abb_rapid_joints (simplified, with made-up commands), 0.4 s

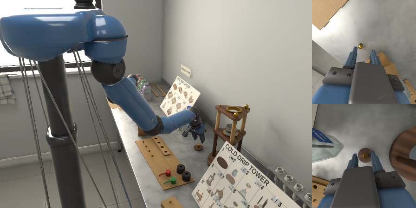R joints -30 29 58 0 -62 -1, 617 94 70, 36 22 -91, 51 -86 0, 40. L joints 59 21 77 1 -93 -15, 344 643 82, 6 6 -100, 69 -72 0, 40. Torso joints 738. Base. Camera 2 -996 824, 27 88 -40, 96 -30 1
T_ROB_R: MoveAbsJ [-29.8,29.5,57.8,0.5,-62.5,-1.3], v10, fine, tool0;
T_ROB_R: g_MoveTo 40.0;
T_ROB_L: MoveAbsJ [58.9,21.1,76.9,1.3,-93.4,-14.8], v10, fine, tool0;
T_ROB_L: g_MoveTo 40.0;
Set_torso [738.4];
Set_base [0.0,0.0,0.0];

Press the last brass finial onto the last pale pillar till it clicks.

T_ROB_R: MoveAbsJ [-29.8,29.5,57.8,0.5,-62.4,-1.3], v10, fine, tool0;
T_ROB_L: MoveAbsJ [60.9,21.0,73.2,0.8,-90.0,-15.0], v80, fine, tool0;
Set_base [0.1,0.1,0.0];
